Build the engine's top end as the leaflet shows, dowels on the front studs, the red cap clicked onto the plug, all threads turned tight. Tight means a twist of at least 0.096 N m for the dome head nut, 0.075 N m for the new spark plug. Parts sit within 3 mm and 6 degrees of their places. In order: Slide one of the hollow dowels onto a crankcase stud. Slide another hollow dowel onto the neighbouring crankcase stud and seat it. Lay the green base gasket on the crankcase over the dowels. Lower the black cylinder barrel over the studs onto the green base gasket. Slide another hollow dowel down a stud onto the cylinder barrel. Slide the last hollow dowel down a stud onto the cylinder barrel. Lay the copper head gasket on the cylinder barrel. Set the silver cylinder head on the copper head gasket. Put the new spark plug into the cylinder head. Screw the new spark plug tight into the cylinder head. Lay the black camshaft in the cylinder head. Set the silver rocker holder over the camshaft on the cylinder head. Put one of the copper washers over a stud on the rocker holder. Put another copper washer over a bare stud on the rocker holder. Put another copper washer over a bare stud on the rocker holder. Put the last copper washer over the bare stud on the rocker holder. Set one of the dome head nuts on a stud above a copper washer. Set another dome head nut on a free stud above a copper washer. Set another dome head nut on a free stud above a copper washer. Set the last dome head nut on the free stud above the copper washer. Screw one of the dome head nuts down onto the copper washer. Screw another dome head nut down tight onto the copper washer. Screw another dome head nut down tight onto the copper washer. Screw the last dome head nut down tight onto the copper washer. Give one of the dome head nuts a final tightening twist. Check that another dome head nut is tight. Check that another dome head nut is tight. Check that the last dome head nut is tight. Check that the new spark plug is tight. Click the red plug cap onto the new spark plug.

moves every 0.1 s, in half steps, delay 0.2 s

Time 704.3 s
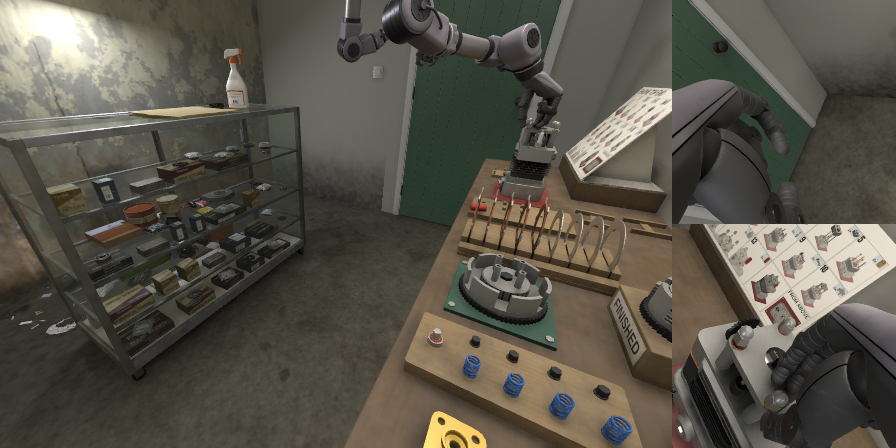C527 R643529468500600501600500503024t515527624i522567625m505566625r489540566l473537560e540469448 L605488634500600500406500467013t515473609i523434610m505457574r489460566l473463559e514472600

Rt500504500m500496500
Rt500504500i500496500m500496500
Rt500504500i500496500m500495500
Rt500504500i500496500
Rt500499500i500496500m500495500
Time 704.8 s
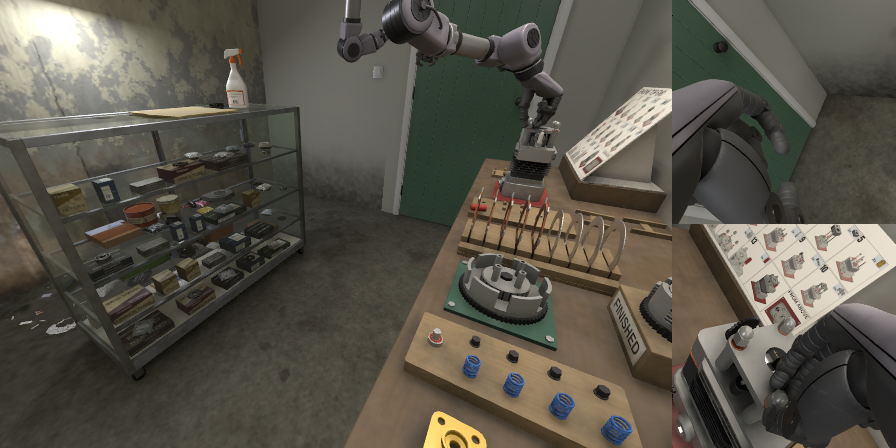C527 R643529468500600501600500503013t515532624i522561625m505559625r489540566l473537560e540469448 L605488634500600500406500467013t515473609i523434610m505457574r489460566l473463559e514472600

Ri500499500m500495500
Rt500502500m500499500
Rt502517495i499493497m500494496r500500499l500500498
Rt503529489i499487495m500489493r500500497l500500497
Rt503525490m500490494
Rt503526488i499486494m500489494r500500497l500500497
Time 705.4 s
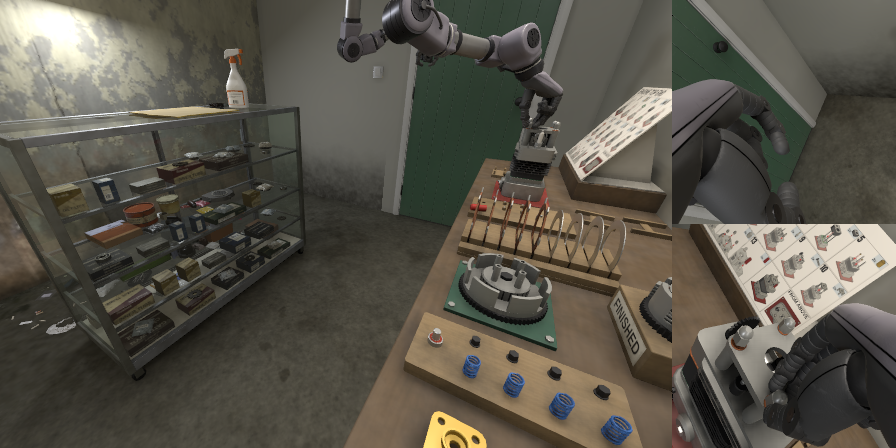C527 R643529467500600501600500503006t515535624i521558625m505554624r489540565l473537558e540469448 L605488634500600500406500467013t515473609i523434610m505457574r489460566l473463559e514472600

Rt503527488r500500497
Ri499485494l500500498
Rt504528487m500488493r500500497l500500498
Rt504529486i499484493l500501498
R502500501500506500500t504531485i499483493m500487492r500501497l500501498
R502500501500512500500t505534482i498481491m500485491l500501498
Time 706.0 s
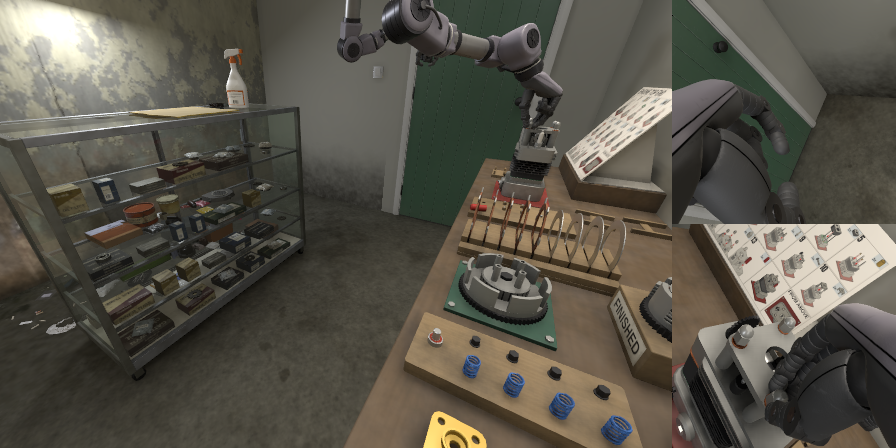C527 R643529467500600500600500503005t515536624i521558625m505554624r489540560l473537554e540469448 L605488634500600500406500467013t515473609i523434610m505457574r489460566l473463559e514472600

R502500501500516500500t505536481i498480491m500484491r500501498
R502500501500516500500r500501498l500501499
R502500501499514502500l500501499
R502500501499514502500
R502500501500510500500
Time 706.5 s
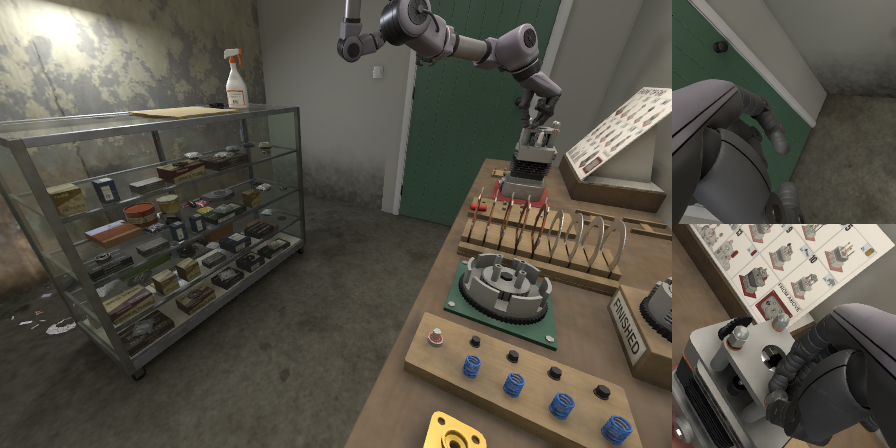C527 R643529467500600500600500492005t514536624i521558625m505554624r488542557l473539552e540470452 L605488634500600500406500467013t515473609i523434610m505457574r489460566l473463559e514472600

hold
hold
R502500501500508500500t508536481m500485491r500501500l500501500
R502500501500516500500
hold
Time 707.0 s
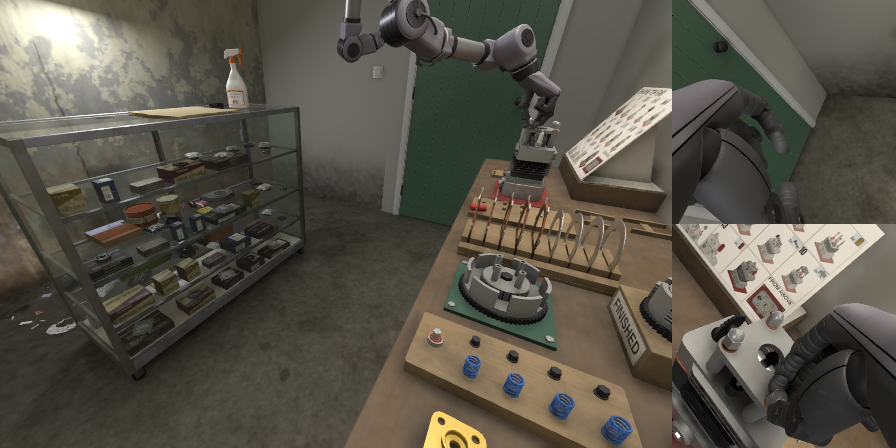C527 R643529467500600500599500485004t513536624i521558625m505553624r488542556l472539551e540470454 L605488634500600500406500467013t515473609i523434610m505457574r489460566l473463559e514472600

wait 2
Rt505520493i499490497m500492496
Rt500501500i500499500m500499500
Rt500499500i500501500m500501500
hold
Rt500501499i500501499m500501499
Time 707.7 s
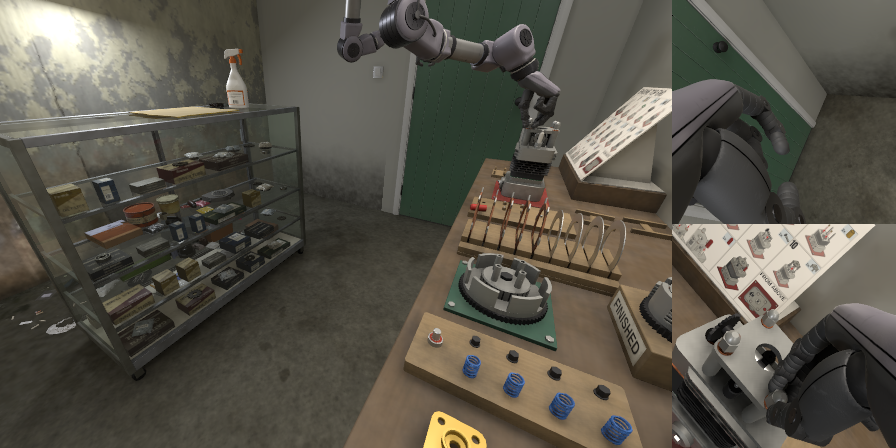C527 R643529467500600500598500479008t512534624i521558625m505554625r488543556l472540551e540471456 L605488634500600500406500467013t515473609i523434610m505457574r489460566l473463559e514472600

Rt500500499i500501500m500501500
Rt501496499i500505500m500506500
Rt502493500i501509501m500512501r500498505l500498504
Ri501507501r500497506l501497505
Rt502497501m500506501r500497507l501498506
Ri500499500m500501500r500499505l500499504
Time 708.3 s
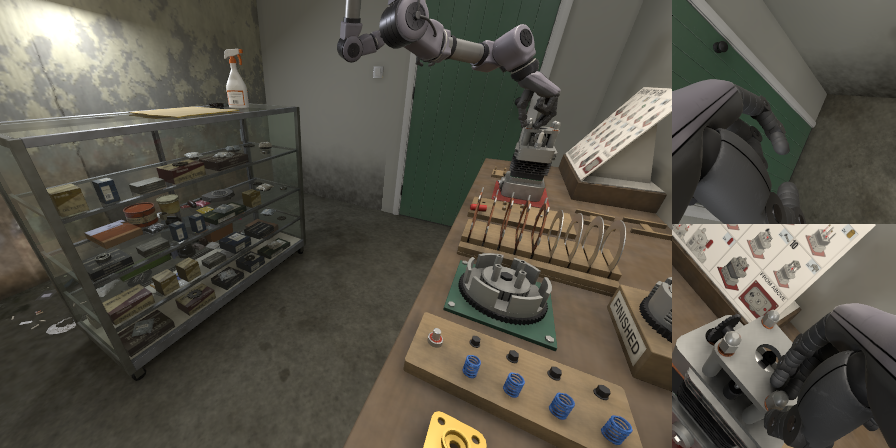C527 R643529468500600500598500479024t514527624i522567625m505565625r488541560l473538554e540471456 L605488634500600500406500467013t515473609i523434610m505457574r489460566l473463559e514472600

Ri500499500r500500504l500500503
R500498500
R500496500l500500501
R500490500r500500501
R500484500
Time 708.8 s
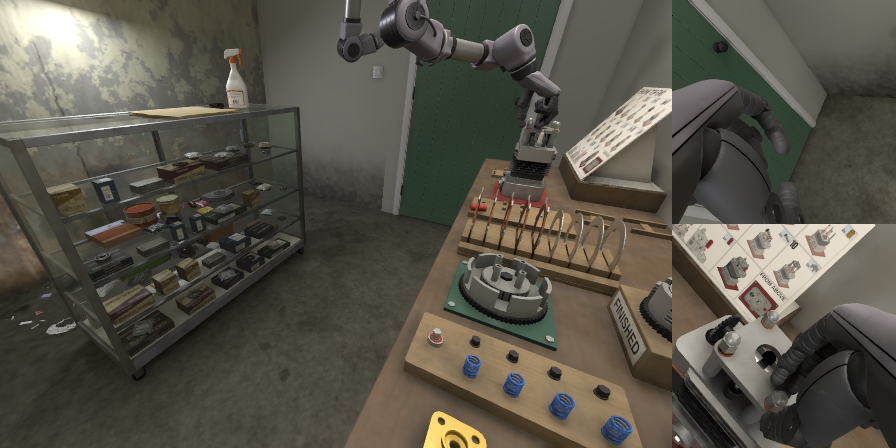C527 R643529468500600500598500479025t515527624i522566626m505567625r489540565l473538559e540471456 L605488634500600500406500467013t515473609i523434610m505457574r489460566l473463559e514472600

R500480500499498502500
R501474498500494504500
R505474498498488508500
R508482497495478511500
R511488496494470517500
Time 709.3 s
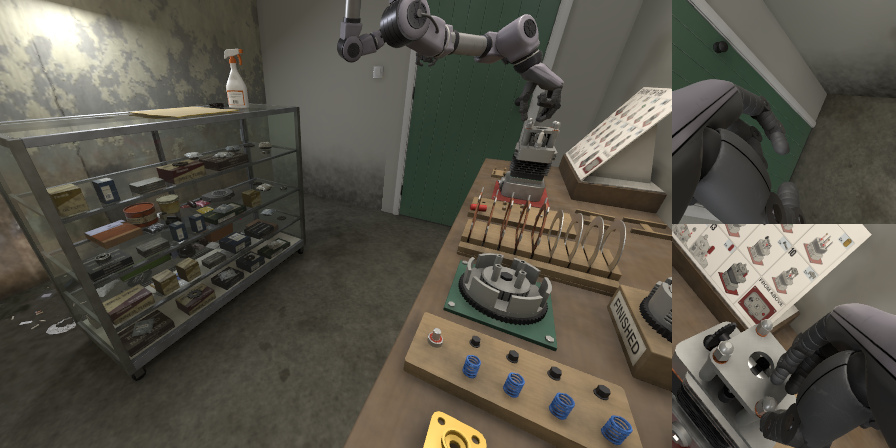C527 R643524467498600500598502482025t515527624i522566626m505567625r489540566l473537559e540471454 L605488634500600500406500467013t515473609i523434610m505457574r489460566l473463559e514472600

R513488495493464521500
R516486494492456523500
R515484496494450523500
R516482494496446522500
R516482494499446522500
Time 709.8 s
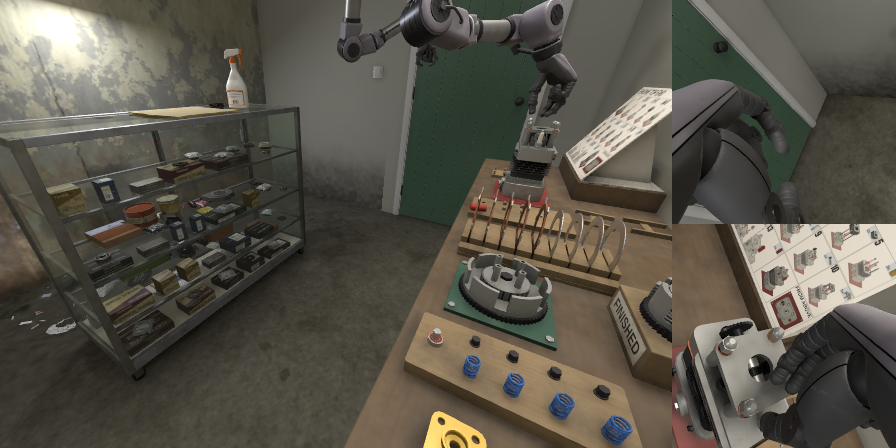C527 R646519466481597488596521519025t515527624i522566626m505567625r489540566l473537559e554470445 L605488634500600500406500467013t515473609i523434610m505457574r489460566l473463559e514472600

R514484493501444518500
R514486493504444515500
R512490492507442514500
R512496492508442510500
R512504492512442508500
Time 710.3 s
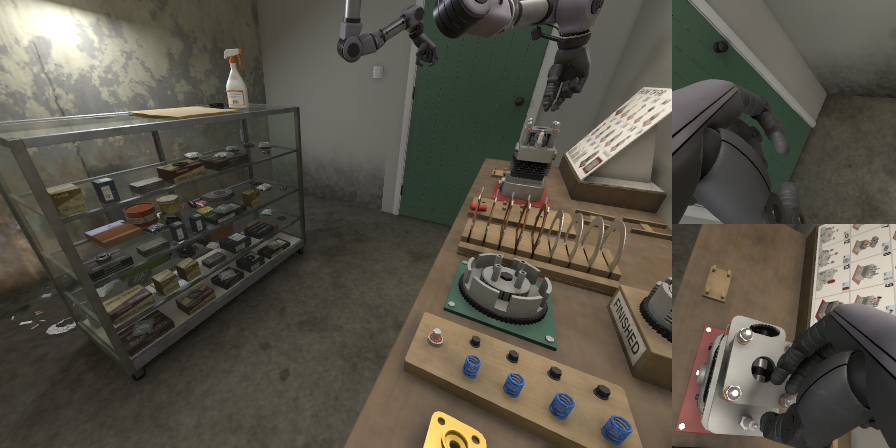C527 R649516464475594478572534560025t515527624i522566626m505567625r489540566l473537559e567466438 L605488634500600500406500467013t515473609i523434610m505457574r489460566l473463559e514472600

R512508492515444505500
R511510490517444501500
R510510489519446498500
R509510491522448495500
R510510489524450491500
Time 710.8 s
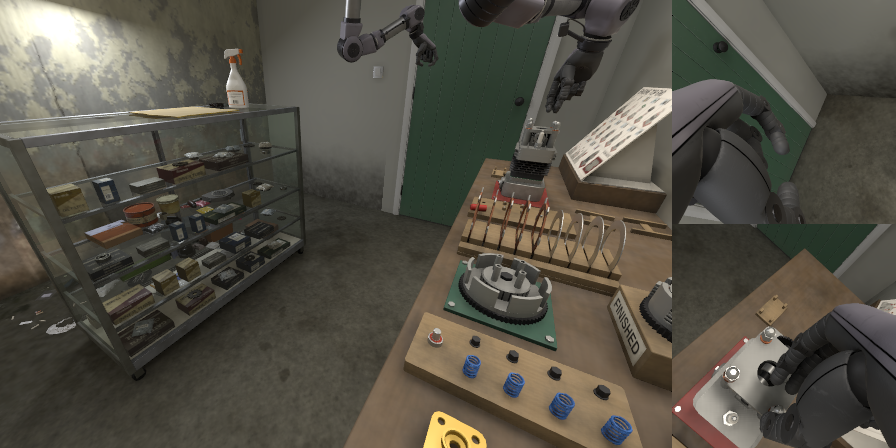C527 R653517461483596477528527592025t515527624i522566626m505567625r489540566l473537559e578461433 L605488634500600500406500467013t515473609i523434610m505457574r489460566l473463559e514472600

R509510491524454491500
R507508490521460492500
R508506493517468492500
R505506494514476493500
R503504497511482496500
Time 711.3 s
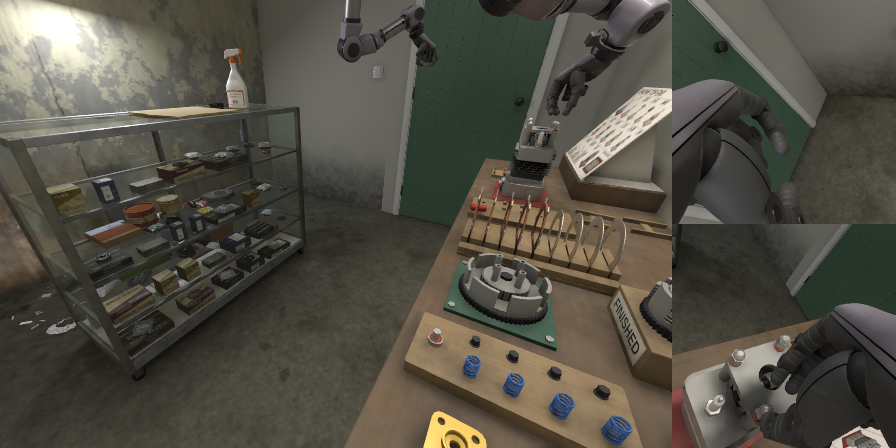C527 R656520459497600495485505599025t515527624i522566626m505567625r489540566l473537559e586457430 L605488634500600500406500467013t515473609i523434610m505457574r489460566l473463559e514472600

R502502496505488498500
R501500498503494499500
hold
R500500500
hold
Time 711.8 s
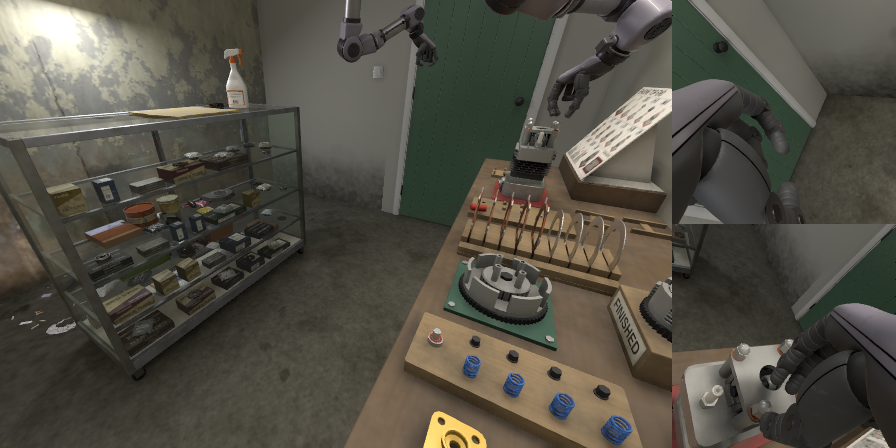C527 R656520459500600500475500597025t515527624i522566626m505567625r489540566l473537559e588456430 L605488634500600500406500467013t515473609i523434610m505457574r489460566l473463559e514472600

hold
R500508500500502500500
R499516502
R499522502500504500500
R499522502
R500520500498502499500
R502518501
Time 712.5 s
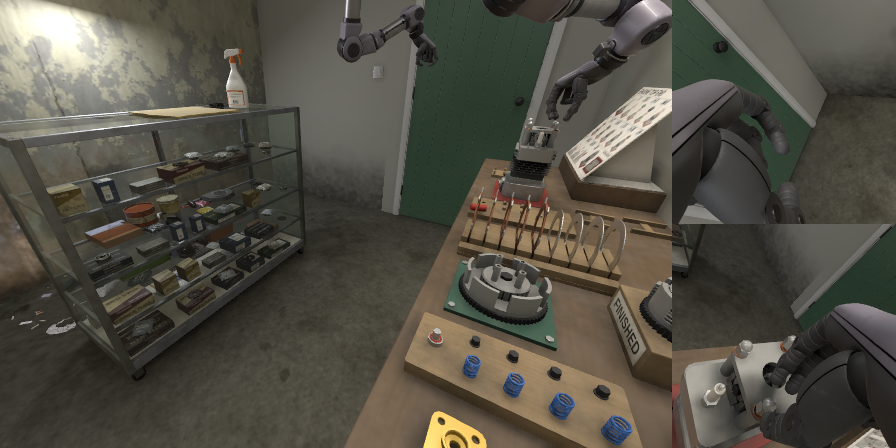C527 R656524459500600500478499597025t515527624i522566626m505567625r489540566l473537559e588458433 L605488634500600500406500467013t515473609i523434610m505457574r489460566l473463559e514472600

R500514500500502500500
R500510500
R500506500
hold
hold
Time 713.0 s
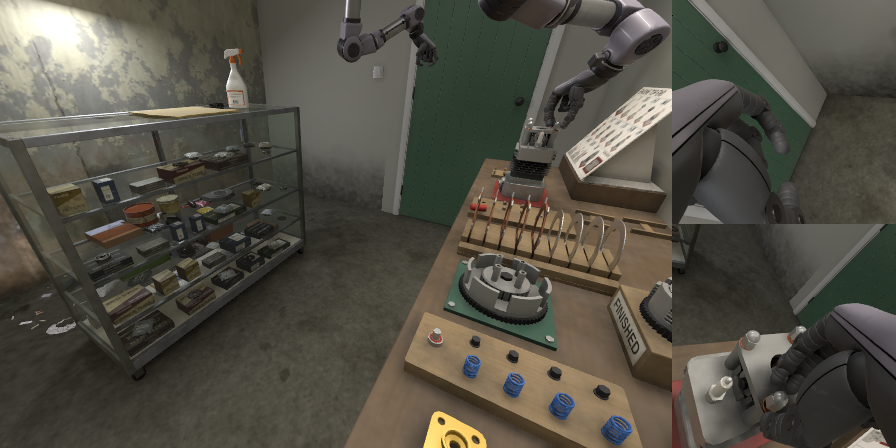C527 R656528459500600500479500598025t515527624i522566626m505567625r489540566l473537559e588459435 L605488634500600500406500467013t515473609i523434610m505457574r489460566l473463559e514472599

hold
Rt500503500i500496500m500497500
Rt500505500i499494500m500495500
Rt500505500i499494500
Rt500504500i499494500m500495500
Rt500504500i499494500m500495500
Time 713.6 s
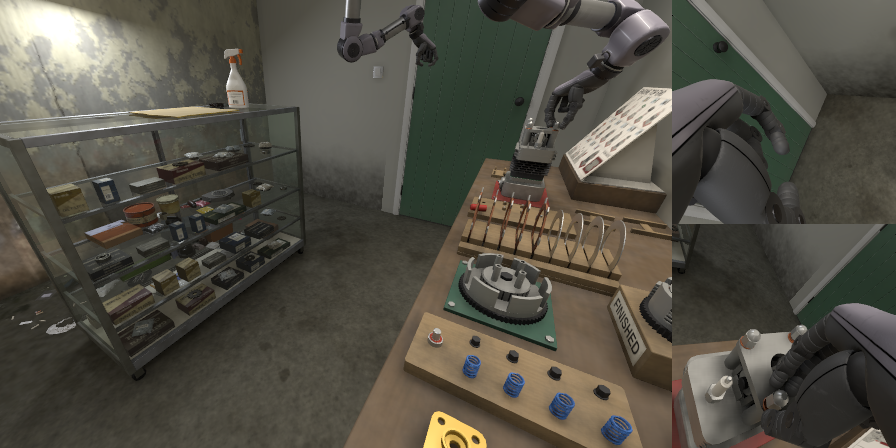C527 R657528459500600500479500598016t515531624i522561626m505562625r489540566l473537559e588459435 L605488634500600500406500467013t515473609i523434610m505457574r489460566l473463559e514472600

Rt500504500m500495500
Rt500499500i500499499m500495500
Rt500499500m500495500
Rt500506498i499494498m500499499
Rt501514496i499490497m500496497r500500498l500500498
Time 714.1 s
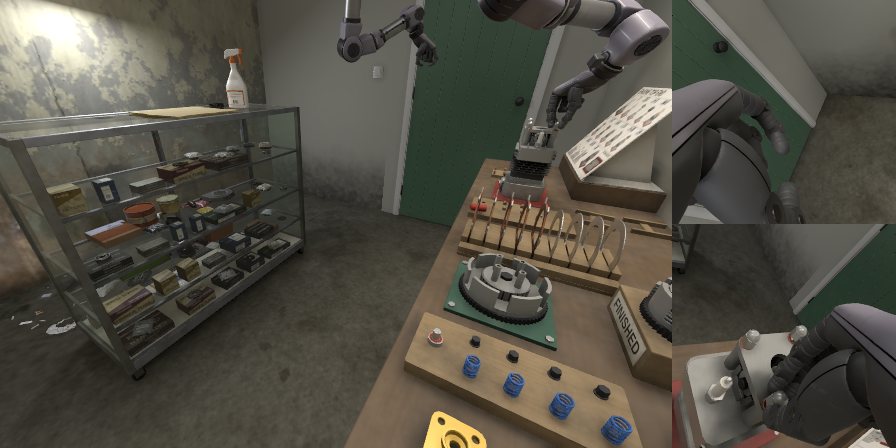C527 R657528459500600500479500598010t515532625i521559626m505556626r489540566l473537559e588459435 L605488634500600500406500467013t515473609i523434610m505457574r489460566l473463559e514472600

Rt502517495i499488497m500494496r500500497
Rl500500497
R500500500500504500500r500500497
R500500500500514500500r500500497l500500498
R500500500500532500500l500500498
R500502500500556500500i499488496m500495498r500500497l500500498
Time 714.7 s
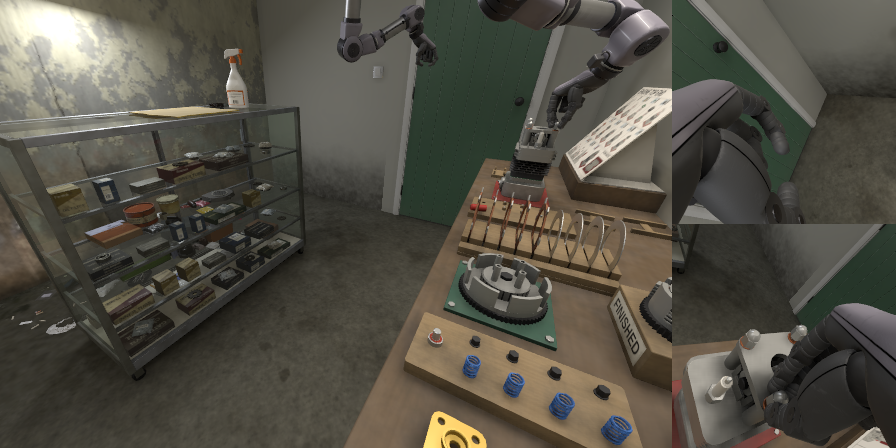C527 R656528459500600500480500598007t515535624i521557626m505555625r489540563l473537556e588459434 L605488634500600500406500467013t515473609i523434610m505457574r489460566l473463559e514472600

R500502500498578499500t502516495l500501498
R500502500498600499500t502518494i499487495r500501497l500501498
R500502500501612498500t503520492i499486494m500493496l500501498
R500502500501610498500t503521492i499485494r500501498l500501498
R500502500499610497500m500493497r500501498
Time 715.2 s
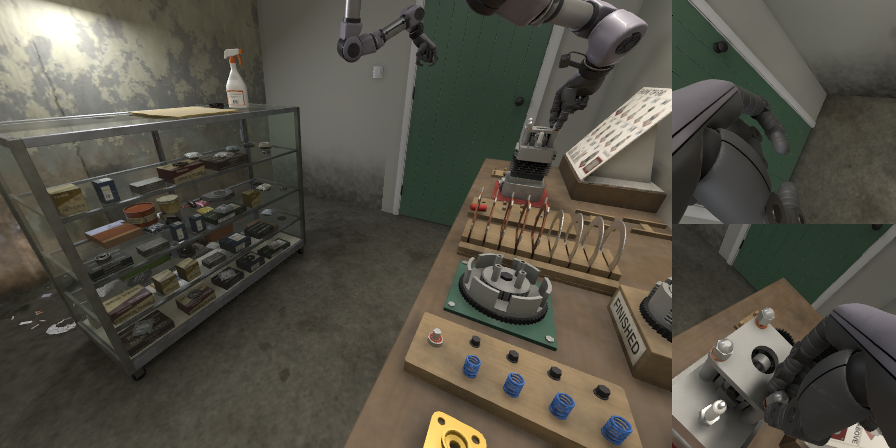C527 R657528459499600499548501588006t514535624i521557626m505555625r488541558l473538553e569458425 L605488634500600500406500467013t515473609i523434610m505457574r489460566l473463559e514472600

R499500502499606497500r500501499l500501499
R499500502498606499500
R502502501498610499500
R502502501498618499500
R502500501498618499500
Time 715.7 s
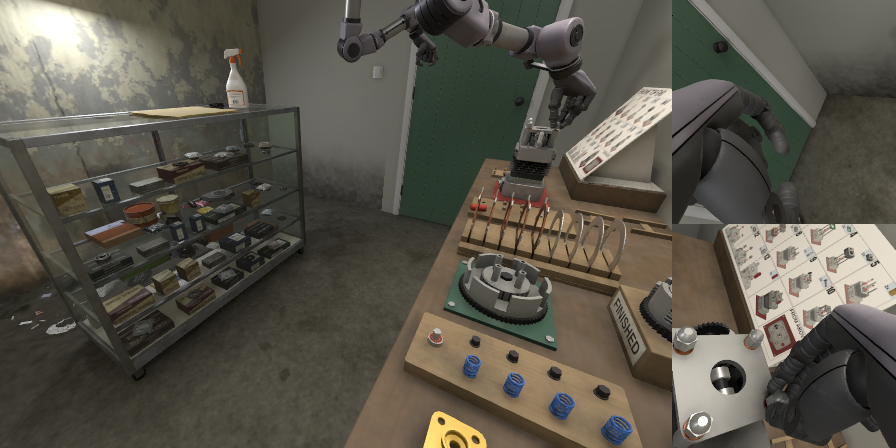C527 R657528460499600501599501517006t514535624i521557626m505555625r488542556l472540551e555467438 L605488634500600500406500467013t515473609i523434610m505457574r489460566l473463559e514472599

R502502501497620501500
R502502501497618501500t505521492m500494497r500501499l500501500
R502500501499618502500
R502500501499618502500
R502500501499614502500
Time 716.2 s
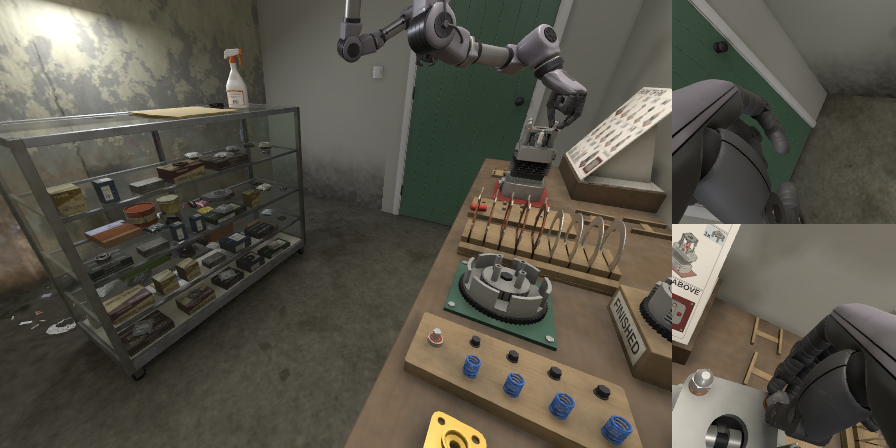C527 R657528459500600501560500420006t513535624i521557626m505555625r488542556l472540551e561474465 L605488634500600500406500467013t515473609i523434610m505457574r489460566l473463559e514472599

R502500501499600502500
R502500501498578504500
R502498501498544504500
hold
hold
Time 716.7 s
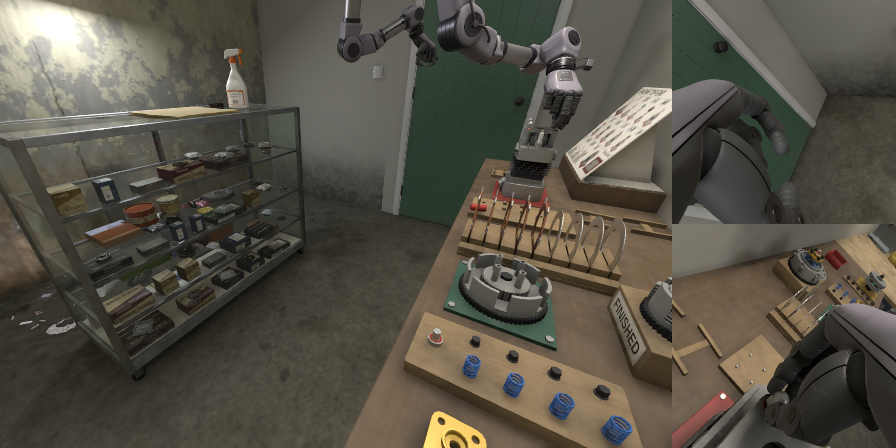C527 R657528459500600500467500406006t514535624i521557626m505555625r488543555l472541551e585470476 L605488634500600500406500467013t515473609i523434610m505457574r489460566l473463559e514472599

R502500501500500500500t505518494i499486495m500495498
Rt505516495i499487495m500496498
Rt505518494i499486495m500495498
Rt504514495i499490496m500496498
Rt501504499i500497499m500499500
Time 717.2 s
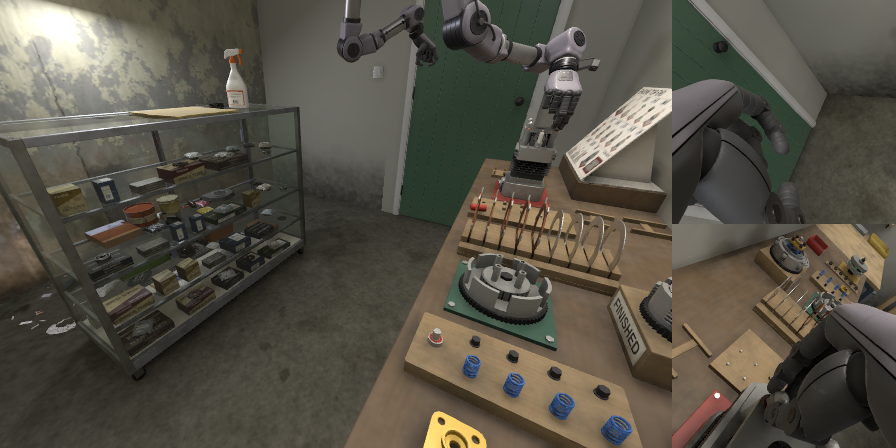C527 R657528459500600500464500407006t514535624i521557626m505555625r488543555l472541551e585470476 L605488634500600500406500467013t515473609i523434610m505457574r489460566l473463559e514472600

R502500501500498500500t499500500i500501500m500501500
R502500501500496500500t500499500
R502500501502494501500i500501500m500501500
R502500501502484501500t501499500m500501500
R502500501500470500500t500497500i500503500m500504500
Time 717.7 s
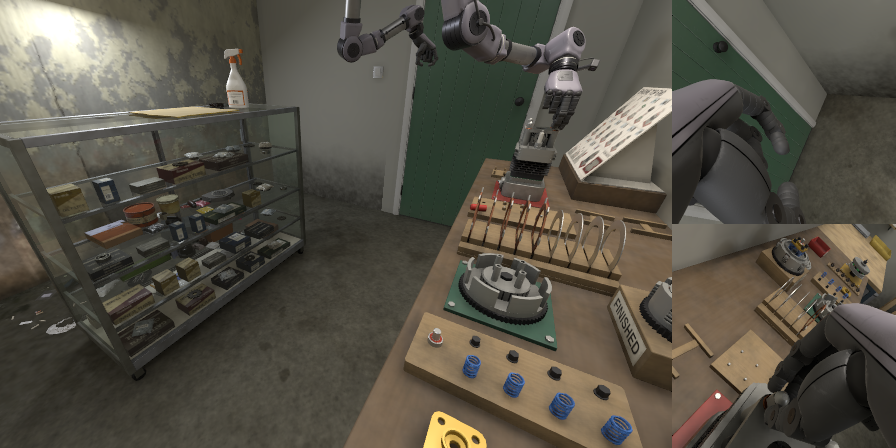C527 R657528459500600500467500406010t514533624i521559627m505557625r488543555l472541551e585470476 L605488634500600500406500467013t515473609i523434610m505457574r489460566l473463559e514472600

R501500503500450500500t500493500i501508499m500508500r500499503l500499503
R501500503500432500500t500493500i501508499m500511500r500497506l500499504
R497502501500408500500t501497500r500497507l500499504
R496502500500390500500i500501500m500502500r500498506l500499504
R496500498501384498500r500500505l500499504
